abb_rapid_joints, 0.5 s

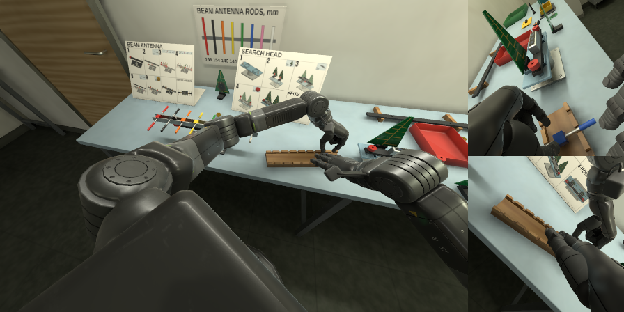R joints 63 21 -63 113 -131 87 -145, 421 18 100, -6 -5 -100, 75 66 -8, 30, tips 56 104 75, 27 145 95, 5 153 102, -18 145 97, -40 124 84. L joints 62 25 -53 72 71 -62 -11, 603 77 62, -3 -15 -99, -70 71 -8, 13, tips 14 -27 124, 15 -66 126, 7 -43 74, -10 -40 66, -21 -40 59. Torso joints 297. Base. Head 45 50. Camera 65 55 541, 42 45 -79, 70 -71 -3
T_ROB_R: MoveAbsJ [62.7,21.4,-63.2,112.7,-131.1,86.9,-144.6], vmax, fine, tool0;
T_ROB_R: g_MoveTo 30.5;
T_ROB_R: Set_thumb [55.8,103.8,74.6];
T_ROB_R: Set_index [26.8,145.1,95.3];
T_ROB_R: Set_middle [4.7,153.4,102.0];
T_ROB_R: Set_ring [-17.5,144.8,97.4];
T_ROB_R: Set_little [-39.8,123.9,84.3];
T_ROB_L: MoveAbsJ [62.3,24.8,-52.9,72.1,70.9,-61.6,-10.8], vmax, fine, tool0;
T_ROB_L: g_MoveTo 13.0;
T_ROB_L: Set_thumb [14.5,-26.9,124.1];
T_ROB_L: Set_index [15.1,-66.4,125.5];
T_ROB_L: Set_middle [6.7,-43.3,73.6];
T_ROB_L: Set_ring [-10.1,-40.0,65.7];
T_ROB_L: Set_little [-21.3,-39.5,59.0];
Set_torso [297.2];
Set_base [0.0,0.0,0.0];
Set_head [44.7,50.4];

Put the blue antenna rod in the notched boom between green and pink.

T_ROB_R: MoveAbsJ [61.1,12.2,-68.9,97.1,-136.7,77.1,-149.2], vmax, fine, tool0;
T_ROB_R: g_MoveTo 30.4;
T_ROB_R: Set_thumb [56.0,103.6,74.5];
T_ROB_R: Set_index [26.7,145.4,95.2];
T_ROB_R: Set_middle [4.8,153.0,102.3];
T_ROB_R: Set_ring [-17.7,144.5,97.5];
T_ROB_R: Set_little [-39.9,123.3,84.7];
T_ROB_L: MoveAbsJ [61.9,24.8,-52.9,72.1,70.7,-61.1,-10.9], vmax, fine, tool0;
T_ROB_L: g_MoveTo 13.4;
T_ROB_L: Set_thumb [14.6,-26.7,124.1];
T_ROB_L: Set_index [14.9,-65.5,125.5];
T_ROB_L: Set_middle [6.6,-43.4,73.8];
T_ROB_L: Set_little [-21.0,-39.5,59.1];
